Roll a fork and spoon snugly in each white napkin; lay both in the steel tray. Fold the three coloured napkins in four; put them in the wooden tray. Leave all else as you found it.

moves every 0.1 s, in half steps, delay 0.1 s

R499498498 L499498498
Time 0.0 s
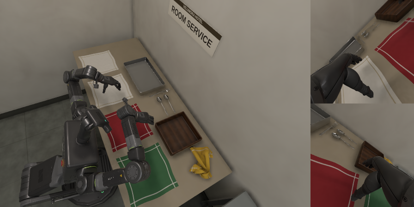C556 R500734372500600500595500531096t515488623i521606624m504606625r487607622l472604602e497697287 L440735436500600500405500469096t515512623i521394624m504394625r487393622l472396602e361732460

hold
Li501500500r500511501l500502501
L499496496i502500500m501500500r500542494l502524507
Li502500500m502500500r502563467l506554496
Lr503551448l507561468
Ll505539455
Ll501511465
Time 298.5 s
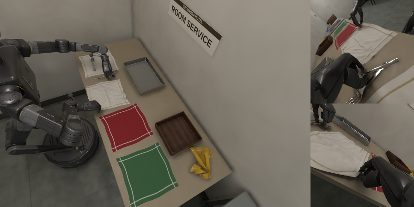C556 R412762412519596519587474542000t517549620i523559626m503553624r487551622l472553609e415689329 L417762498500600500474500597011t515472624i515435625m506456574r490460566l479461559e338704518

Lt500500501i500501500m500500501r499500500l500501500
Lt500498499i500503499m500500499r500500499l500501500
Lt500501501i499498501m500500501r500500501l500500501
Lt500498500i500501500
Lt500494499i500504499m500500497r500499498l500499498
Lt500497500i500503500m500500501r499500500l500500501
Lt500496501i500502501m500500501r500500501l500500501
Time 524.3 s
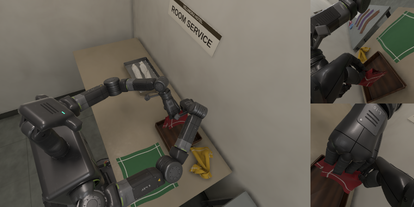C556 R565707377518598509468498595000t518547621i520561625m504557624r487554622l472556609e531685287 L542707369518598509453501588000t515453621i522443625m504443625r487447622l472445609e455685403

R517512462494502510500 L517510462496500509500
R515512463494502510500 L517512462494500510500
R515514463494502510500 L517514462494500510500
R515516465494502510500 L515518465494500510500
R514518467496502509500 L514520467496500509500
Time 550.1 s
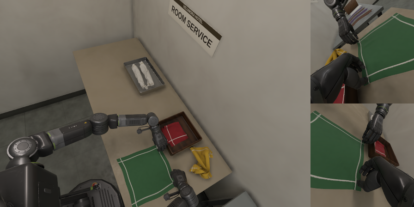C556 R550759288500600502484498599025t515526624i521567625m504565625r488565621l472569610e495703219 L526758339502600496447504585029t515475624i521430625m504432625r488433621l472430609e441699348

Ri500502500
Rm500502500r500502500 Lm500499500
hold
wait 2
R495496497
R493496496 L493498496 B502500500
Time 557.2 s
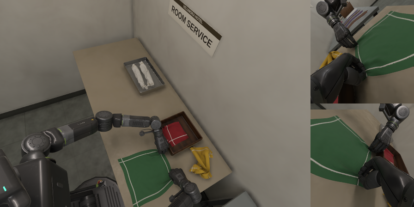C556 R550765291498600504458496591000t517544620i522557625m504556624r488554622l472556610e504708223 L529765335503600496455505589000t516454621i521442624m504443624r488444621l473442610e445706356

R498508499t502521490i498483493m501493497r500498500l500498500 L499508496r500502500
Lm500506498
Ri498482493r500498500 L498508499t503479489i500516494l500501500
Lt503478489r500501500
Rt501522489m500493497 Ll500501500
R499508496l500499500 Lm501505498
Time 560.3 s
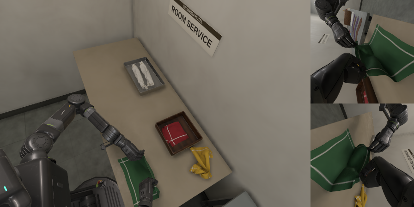C556 R515735276556577530456497590000t512549620i518553625m504556626r488548622l472550610e487725171 L495735319558577524457504590000t518452621i524441626m504449623r488449621l473447610e401702381

R452524478510500483500 L455522479509500481500
R455528479508498483500 L457526479507502481500
R460532482505498488500 L460532482507500488500
R464536483504500493500 L464536483504500493500
R469540486 L469540486
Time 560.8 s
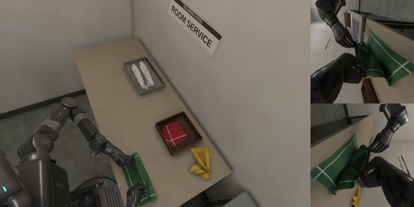C556 R503742271566566536455497589000t512549620i518552625m504556626r488548622l472550610e474729159 L483742314569566530458504591000t518452621i524441626m504449623r488449621l473447610e388708379

R474546488 L474544488
R481548491 L479548491
R483550492 L484550494
R490546494 L490546494
R495540495 L495540497
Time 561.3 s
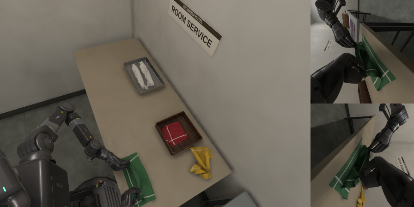C556 R496753268567564536455497589000t511549620i518552625m504556626r488548622l472550610e464731154 L476753311570564530458504591000t518452621i524441626m504449623r488449621l473447610e381714375

R498530499 L498530499
R500522500 L500520500
hold
L502504501
R500500500
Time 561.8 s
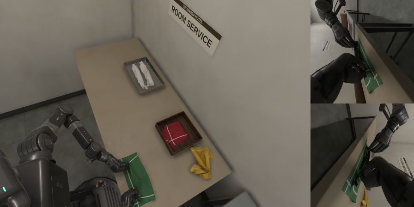C556 R495761267567564536455497589000t511549620i518552625m504556626r488548622l472550610e460732154 L475761311570565530458503591000t518452621i524441626m504449623r488449621l473447610e379717373

hold
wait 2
R504500501 L502498501
R507500502 L504498501
L504500501
L504500501
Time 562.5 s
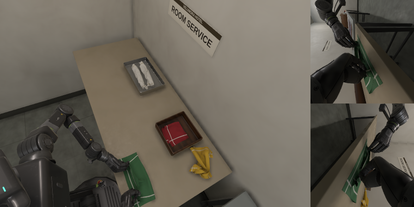C556 R495761268567564536455497589000t511549620i518552625m504556626r488548622l472550610e461732154 L476761311570565530458503591000t518452621i524441626m504449623r488449621l473447610e379717373

hold
R502500499
R502498501 L500498500
R505492503 L502492501499500498500
R505480505 L507482502
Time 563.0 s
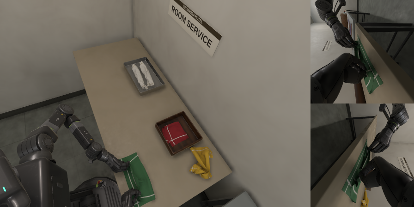C556 R496761268567565536455497589000t511549620i518552625m504556626r488548622l472550610e461732154 L476760311570564530458504591000t518452621i524441626m504449623r488449621l473447610e379717373

R512466505499500498500 L512468505
R519456509 L519456507
R528450513 L528450513
R536450519 L538450519
R544454523 L546454523
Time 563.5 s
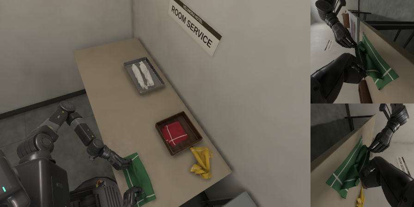C556 R500751270568564536455497589000t511549620i518552625m504556626r488548622l472550610e467731156 L481750313571564530458504591000t518452621i524441626m504449623r488449621l473447610e383713376

R550458524 L551460526
R552466525 L552468525
R550476524 L550476524
R543488521 L543486521
R535496515 L533494516e522488504
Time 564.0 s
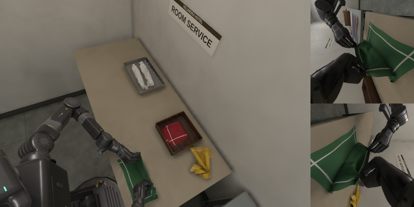C556 R513742276568564536455497589000t511549620i518552625m504556626r488548622l472550610e479728164 L494742319571564530458504591000t518452621i524441626m504449623r488449621l473447610e392708379

R525502510 L524502510
R514506506 L514506506
L507504502
R502500501
hold
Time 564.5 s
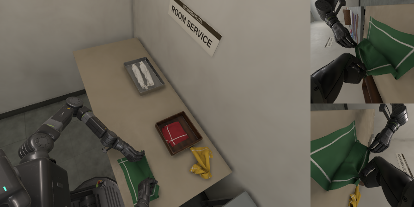C556 R518743279568564536455497589000t511549620i518552625m504556626r488548622l472550610e482728167 L498743322571564530458504591000t518452621i524441626m504449623r488449621l473447610e396707379

hold
L500500500
hold
R498498499
R497498497
hold
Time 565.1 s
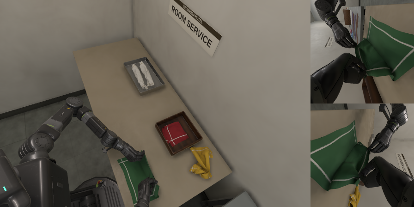C556 R518743279568564536455497589000t511549620i518552625m504556626r488548622l472550610e482728167 L498743322571564530458504591000t518452621i524441626m504449623r488449621l473447610e396707379

hold
hold
R493500498502500501500 L488498495
R486502494 L478500489
R476504488e478510489 L469502486
R467506484 L466506482
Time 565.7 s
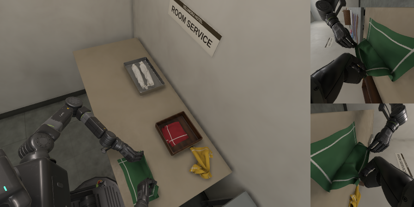C556 R516743278567564537455496589000t511549620i518552625m504556626r488548622l472550610e481728166 L496743321571564530458504591000t518452621i524441626m504449623r488449621l473447610e395707379

R462512481 L464512481
R462518481 L462518481
R464524481 L462524481
R464528481 L464528481
R467530484 L468530482
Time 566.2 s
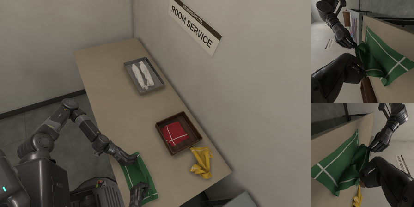C556 R507747274567564537455496589000t511549620i518552625m504556626r488548622l472550610e473730161 L486747316571564530458504591000t518452621i524441626m504449623r488449621l473447610e388710378

R469530486 L471530483
R473530487 L473528487
R475528486 L474528488
R476526488 L478526489
R478524489 L480524489
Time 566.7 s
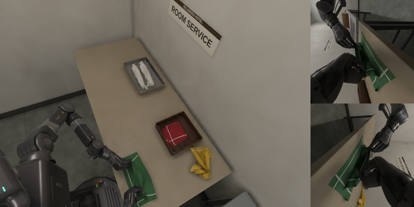C556 R499755270567564537455496589000t511549620i518552625m504556626r488548622l472550610e465731156 L478755312571564530458504591000t518452621i524441626m504449623r488449621l473447610e381714375

R483520492 L483518490
R486514494 L485514492
R490508494 L490510494
R493506498 L493506498
L498502499
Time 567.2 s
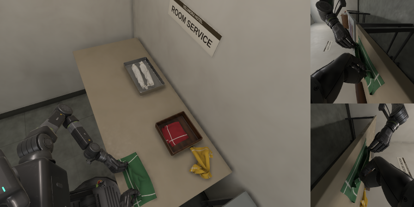C556 R494760267567564537455496589000t511549620i518552625m504556626r488548622l472550610e459732153 L474760310571564530458504591000t518452621i524441626m504449623r488449621l473447610e377717373

hold
R502500499 L502500499
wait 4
R504500501
hold
hold
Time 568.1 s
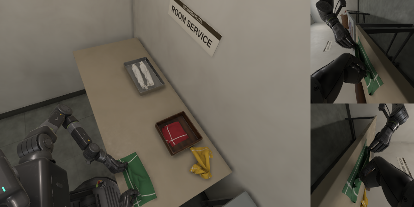C556 R494760267567564537455496589000t511549620i518552625m504556626r488548622l472550610e459732153 L473760309571564530458504591000t518452621i524441626m504449623r488449621l473447610e377717373

hold
Rt507517492i502484493m500490495r500501500l500501500 Lt501481490i496518493m500503498r500499500
R500498500t505506498i502491496m500495497r500504500l499505500 L502498499t499493497i497511496m500499500r500497500l500497500
R500496500t504488503i503505500m500504499r499514501l500512500 L500496500t498512502i498499499m500490502r500492500l501493500
R499494498t504488504i502505500m501501499r500507500l500506500 L498494501t499512503i500501499m500493502l500495500
R497490497t504480505i501510501m501506499r500507499l501510500 L496492499t498520503i500495500m500488502r500491500l499492500
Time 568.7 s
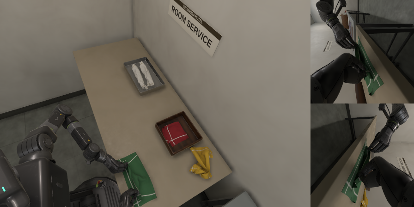C556 R494760267567564537455496589000t512548620i520553625m504558626r488553622l472555610e459732153 L473760309571564530458504591000t516453621i521441626m504447624r488446621l473444610e377717373

R493488496t501490503i501505501m500502500r500503500l501504500 L493488496t499510502i500497501m500496501r500496500l499495500
R487482491t500491501i501508500m500507500r500508500l501507500 L486482494t500509500i500493500m500493500r500492500l500491500
R483476490499500502500t499499500i500502500m500501500r500504500l500503500 L481476493499500502500t500501500i500498500m500498500r500497500l500496500
R485472492495500512500t500495499i500506500m500506500r500507500l500507500 L483472492493500512500t500506500i500493500m500494500r500492500l500492500
R490468494489500522500t500499499i500501500m500501500r500501500l500502500 L490470492489500522500t500502500i500498500m500498500r500497500l500497500
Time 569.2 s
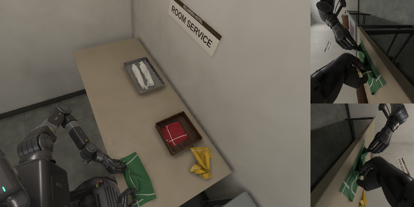C556 R491756266567564537455496589019t515530625i521563625m504564625r487564621l473565610e458730151 L470756308570565529458504591021t515471624i521435625m504435625r488435621l473433610e375715373

R499466496487500528500t500494500i500506500m500506500r500506500l500506500 L496468495487500527500t500507500i500493500m500494500r500493500l500493500
R504464499485500529500t500498500i500502500m500501500r500502500l500502500 L503468497485500529500t500502500i500499500m500498500r500499500l500499500
R511464503485500529500t500493500i500507500m500506500r500507500l500507500 L506466500485500529500t500505500i500496500m500495500r500496500l500496500
R514466505485500529500t500498500i500502500m500501500r500502500l500502500e554494537 L506466500487500528500t500502500m500498500r500498500
R514476505489500522500t500496500i500504500m500505500r500504500l500504499 L504472499489500522500t500503500i500497500m500497500r500497500l500497500
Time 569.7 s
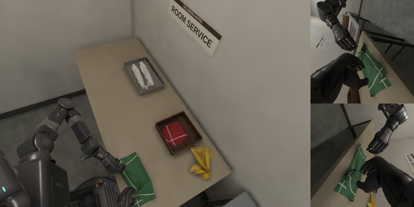C556 R489748265550582529456496590029t515525624i521569626m504569625r487570622l473571610e471727156 L468749307554582521457505590032t515477624i521430625m504429625r488429621l473427610e384708379

R509484504494500514500m500503500 L502482499494500514500
R504492501t500498500i500502500r500502500
R502496499l500501500 L502496499499500502500
Rt500499500 L501498498
hold
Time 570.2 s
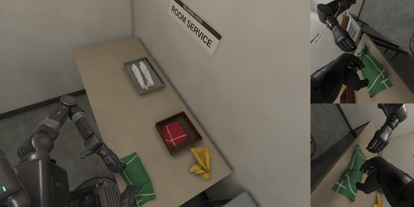C556 R491745265540588524456496590037t515521624i521573626m504573625r487574622l473575609e477727161 L468745306544588517457505590038t515479624i521427625m504427625r487426621l473425610e389705380

hold
hold
R501504504499500504500t500496500i500504500m500504500r500504500l500504500 L501502498497500503500
R504506505496500509500t500497500i500503500m500502500r500503500l500503500 L503506495493500506500
R504512507495498514500t500493500i500507500m500507500r500507500l500507500 L505512495491502511500
R504516507495498518500t500498500i500502500m500502500r500502500l500502500 L504516493487502514500
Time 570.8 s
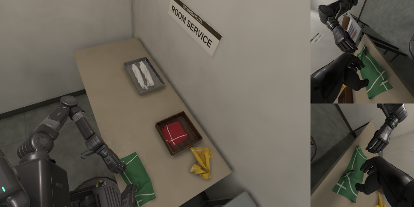C556 R491746266537590522456495590044t515518624i521576626m504576626r487577622l473579609e478727162 L468746305541590513457507590038t515479624i521427625m504427625r487426621l473425610e389705380

R507520509494498522500t500494500i500506500m500506500r500506500l500506500 L506520492484502517500
R506524507494498524500t500498500i500501500m500501500r500501500l500501500 L506524492481504520500
R506526507495498526500t500493500i500507500m500506500r500507500l500506500 L505526495479504520500
R505526505493498527500t500498500i500502500m500502500r500502500l500501500 L505526496481504520500
R505526503493498527500t500493500i500506500m500507500r500507500l500506500 L505526496481502520500
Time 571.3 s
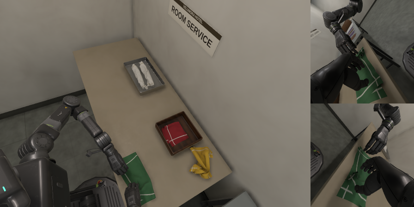C556 R492752268516597518456491589058t514511624i521583626m504583626r487584622l472586609e480728166 L469752303526597497458514589038t515479624i521427625m504427625r487426621l473425610e392705380

R505526503492498525500t501498500i500502500m500502500r500502500l500502500 L505526496481502520500
R505528503494498524500t501493500i500507500m500507500r500507500l501503499 L504526499482502517500
R502528501495498520500t500490500i500510500m500510500r500510500l500507497 L504526499485502514500
R502524499497498511500 L502524499491502511500
R500518500t500494500 L499520498
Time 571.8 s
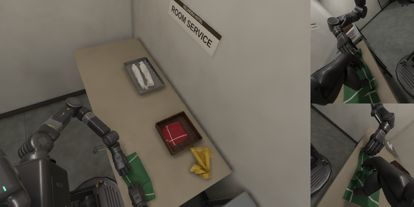C556 R492760268495599512457487589078t515501625i521593626m504593626r487594622l473590609e482729171 L470760302510598482457521588038t515479624i521427625m504427625r487426621l473425610e395707379

R500514500l499505498 L498514499
R499510498 L498510501
L500504500
R500502500
R500500500
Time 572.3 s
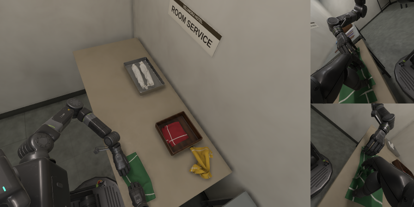C556 R492763268494599512456487589084t515497625i521596626m504596626r487597622l472596607e481730171 L469763302509598481457521588038t515479624i521427625m504427625r487426621l473425610e395709378

hold
R500500500501500502500
hold
Rt500501500
hold
L498498499
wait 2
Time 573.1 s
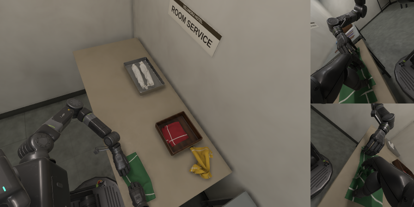C556 R492763268494599512457486589085t515497624i521596626m504596626r487597622l472596607e481730171 L469763302509598481457521588038t515479624i521427625m504427625r487426621l473425610e395709378

hold
Rt500502500 L502500499
L502502499
hold
R499500498 L499502498
hold
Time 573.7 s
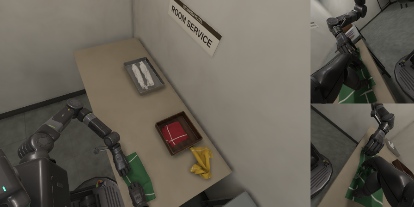C556 R492763268494599512457486589083t515498624i521596626m504596626r487597622l472596607e481730171 L469763302509598481457521588038t515479624i521427625m504427625r487426621l473425610e396709378

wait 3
Rt500500501 L500502500t501501501
R500502500 L499502502
L497502505
R500500500t500499500 L496502507
Rt501499499 L496502509
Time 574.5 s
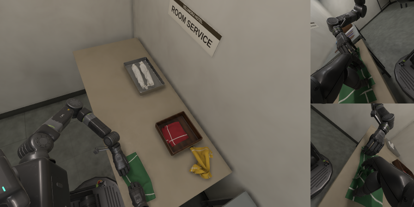C556 R492763268494599512457487589083t515498625i521596626m504596626r487597622l472596607e481730171 L469763302509598481457521588036t515478625i521427625m504427625r487426621l473425610e395709378

L494502510t501503500
L493504512t501504500
L493504512t501505500
L493504512
L493504512t500507501
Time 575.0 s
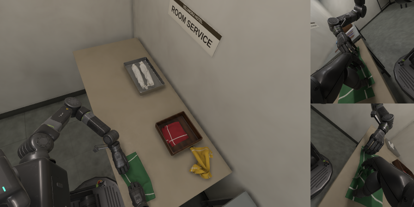C556 R492763268494599512457486589083t515498624i521596626m504596626r487597622l472596607e481730171 L468763305509598481457521588035t516477624i521427625m504427625r487426621l473425610e393708379

Rt500498500 L494504514
R500502500 L494504514t500508501
L494504514t500508501
R502500499 L493506512t500509501
L494506510t500509501
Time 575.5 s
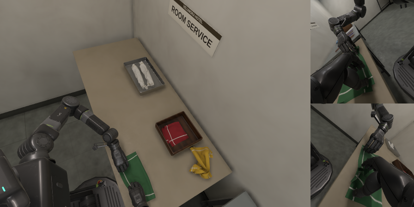C556 R492763268494599512457486589084t515498624i521596626m504596626r487597622l472596607e481730171 L466763308509598481457521588035t515477624i521427625m504427625r487426621l473425610e391706380

L496504509t500510501
hold
Lt500510501
Lt499510501
hold
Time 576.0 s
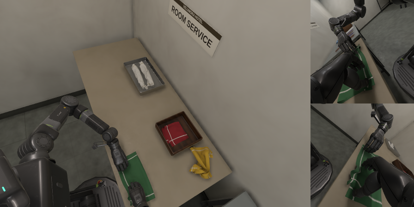C556 R492763268494599512457486589083t515498625i521596626m504596626r487597622l472596607e481730171 L466763309509598481457521588037t515478624i521427625m504427625r487426621l473425610e390705380

Rt500497500 Lt499510501
R500498500498500499500t500497499
R497496503493500496500 Lt500510501
R493494506488500493500
R489494507480500489500t500501501
R489496507476500488500t500502501 Lt500508500
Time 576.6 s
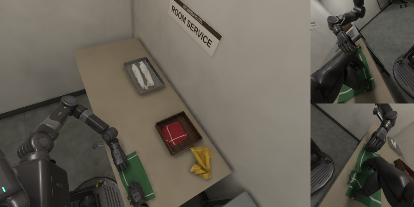C556 R491762268498600505456494590086t515495624i521596626m504596626r487597622l472596607e483730173 L466763309509598481457521588039t515481625i521427625m504427625r487426621l473425610e390705380

R489498507476500488500
R491500505481500491500 Lt500507500
R494500502490500494500
R496500499 Lt500506501
Lt500505501
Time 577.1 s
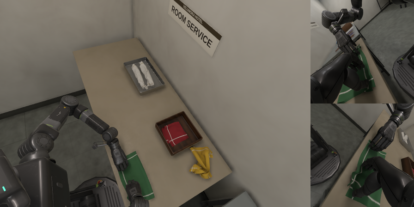C556 R489762269506599489457512589084t515497625i521596626m504596626r487597622l472596607e487729180 L466763309509598481457521588040t515482624i521427625m504427625r487426621l473425610e390705380

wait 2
Lt501504501
R502500499499500502500 L499504502
L499502502t501504500
hold
R502500499 L498502501t500504500
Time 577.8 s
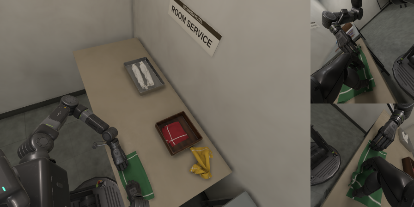C556 R489763269505599489456512589084t515497625i521596626m504596626r487597622l472596607e487729180 L466763309509598482457521588039t515481625i521427625m504427625r487426621l473425610e389705380

R503500497 Lt500503500
R504500493 Lt500502500
R505500488 L500500500
R506500484 Lt501501500
R507500481
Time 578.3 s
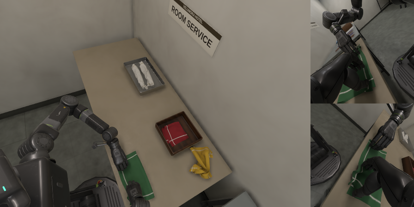C556 R490763268505599489457512589085t515497625i521596626m504597626r487597622l472596607e487729179 L466763310509598481457521588040t515482624i521427625m504427625r487426621l473425610e389705380

R509500481
R511498480 L499502498t500501501
R511498480m500498500
R509498481m500498500 L499500498t500500501
R509500481
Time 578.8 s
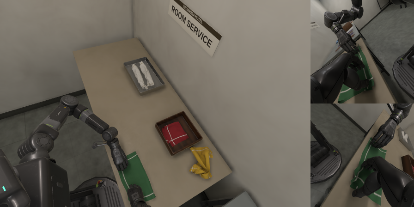C556 R492763263505599489456512589085t515497625i521596626m504597625r487597622l472596607e487727174 L466763310509598481457521588039t515481625i521427625m504427625r487426621l473425610e389705380

R510500483 L500500500
R509500481
R509498481
R511500480 Lt500500499
R511500480
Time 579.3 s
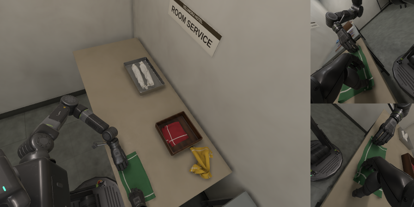C556 R494763258505599489456512589084t515497625i521596626m504596625r487597622l472596607e486725170 L466763310509598481457521588039t515480625i521427625m504427625r487426621l473425610e389705380

R509500481
R509500481
R511500480
R509500481
R509498481
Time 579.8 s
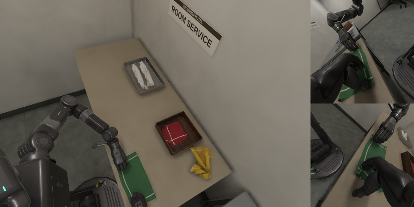C556 R497763253505599489456512589085t515497625i521596626m504597625r487597622l472596607e485723166 L466763310509598481457521588038t515479624i521427625m504427625r487426621l473425610e389705380

R509498481 L499500498
R510500483
R509500481 L499502498
R509498481 L500502500
R508498483
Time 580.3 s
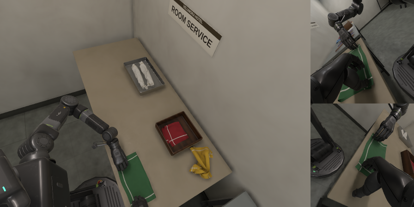C556 R499763248505599489456512589085t515497625i521596626m504596625r487597622l472596607e485721162 L466763309509598481457521588038t515480624i521427625m504427625r487426621l473425610e389705380

R507500488 L500500500
R506500492 Lt500501501
R505500495
hold
hold
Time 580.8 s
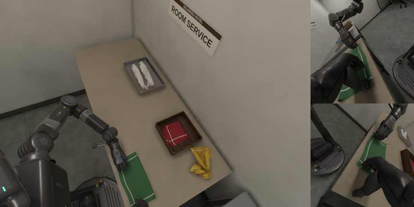C556 R501763245505599489456512589085t515497625i521596626m504597625r487597622l472596607e484719160 L466763309509598481457521588037t515479624i521427625m504427625r487426621l473425610e389705380

hold
R499492498 L500494500
R502484499t500502500i500498500m500497500r500498500l500499500 L500486500
R505478503t500503500i500499500m500499500r500495500l500497501 L502482499
R508474508t500511501i499495501m500497500r500494500 L504482499
R517470518502500501500t500503500i500497500m500497500r500497500 L505480496502502501500
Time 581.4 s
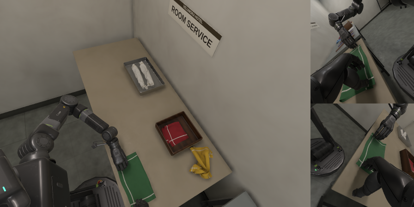C556 R502760245505599489456512589081t515499625i521595626m504595625r487595622l473593608e485719160 L466761309509598481457521588038t515480625i521427625m504427625r487426621l473425610e389704381

R525468530t500504500i500498500m500498500r500497500l499501500 L508476492505502503500
R530472542502500501500t500513500i500493500m500495500 L512474484505500503500
R531476554505500503500t500501499i500499499r500496500l499500500 L517476479505500503500
R529482560505500503500t500500499i500498499m500495500l500499500 L520482476505500503500
R524486564504500501500t500498499i500498499m500495500r500496500l500497500 L521484471507500502500
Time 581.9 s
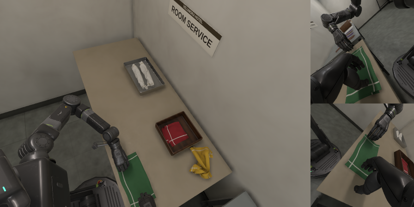C556 R508753254503600492456509589063t515511625i521588626m504589625r487589622l472591609e491719169 L468755307507599485457517589038t515480625i521427625m504427625r487426621l473425610e394704381

R518492566504500501500t500505500i500497500m500499500l500498500 L521488471507500502500
R512496567504500501500t500514499i500493500m500497499r500496500l500496500 L521492469505500503500
R506498569504500501500t500501500i500499500m500499500 L521496469505500503500
R500502568504500501500t500507500i500494500m500496500r500496500l500496500 L521498469504500501500
R492504569504500501500t500497500i500497500m500498500r500498500 L521498469504500501500
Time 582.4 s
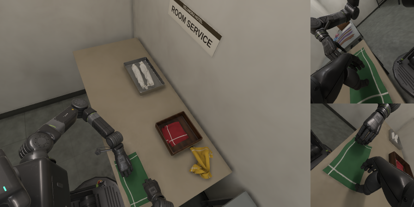C556 R512752272502600495456505590053t515516624i521583625m504585625r487584622l472585609e496721186 L474753299504599490457511590038t515480625i521427625m504427625r487426621l473425610e405708377

R485506566504500501500t500501500i500495500m500495500r500495500l500496500 L518500468507500502500
R481506565504500501500i500497500m500495500 L518502468507500502500
R477506560504500501500t500505500m500499500r500495500l500496500 L518502468505500503500
R476506554506500500500t500501500i500498500m500499500r500498500 L515504471504500501500
R477506544t500504500i500495500m500495500r500496500l500496500 L512504476504500501500
